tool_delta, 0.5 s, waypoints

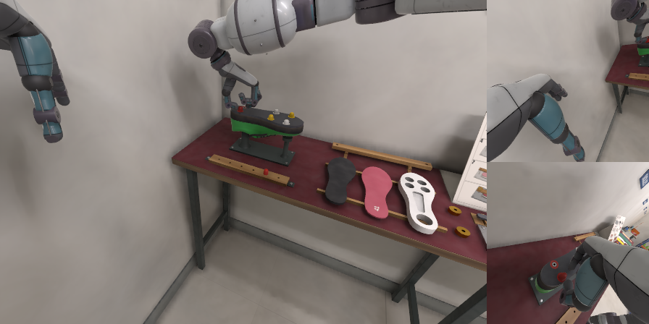R 8 327 790, 0 100 -1, 99 0 16, 13, tips 24 34 133, 26 82 135, 9 54 93. L -293 162 352, 0 100 0, 51 0 -86, 119, tips 21 13 152, 30 -130 154, 6 -130 154. Base. Camera 497, 2 58 82, 100 -4 0

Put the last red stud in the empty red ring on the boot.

R394535500500500414501t500500500i500500500m500500500 L500501499500500500500 B500500500
